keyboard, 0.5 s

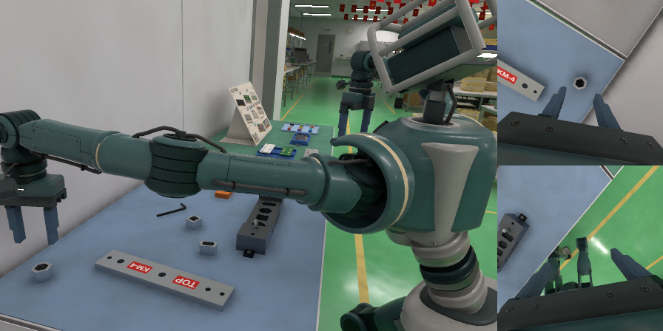R 335 231 1031, 0 100 0, 76 0 65, 110. L -387 363 573, 0 100 -1, -100 0 -2, 51. Base. Camera 458, 2 33 94, 100 -5 0

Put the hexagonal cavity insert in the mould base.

L> f17
